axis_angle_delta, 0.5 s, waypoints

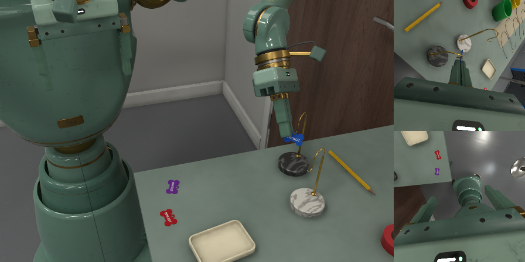R 409 41 269, 0 0 -100, 0 -100 0, 110. L 477 384 103, 62 -6 -78, 45 -79 42, 1. Camera 978 -9 570, -74 30 -61, 38 92 0

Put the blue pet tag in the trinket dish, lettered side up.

right position: 0.1 -0.1 0.0
left position: 0.4 -0.8 0.8; rotation: -0.88 -0.48 -0.01 11.9; gripper: 0.0
